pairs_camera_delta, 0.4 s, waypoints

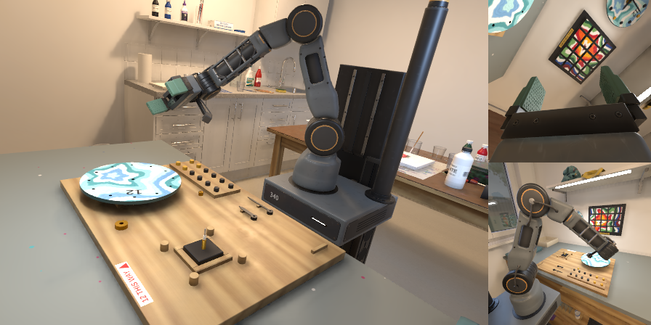R -220 -173 830, -54 37 -75, 66 -36 -66, 94. Base. Camera 393, 12 -93 -33

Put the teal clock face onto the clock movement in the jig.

position x=-10 y=+61 z=+37 rotation rx=-11.8 ry=+4.6 rz=-25.4 | base forward=+0 left=+0 turn_left=+0.0
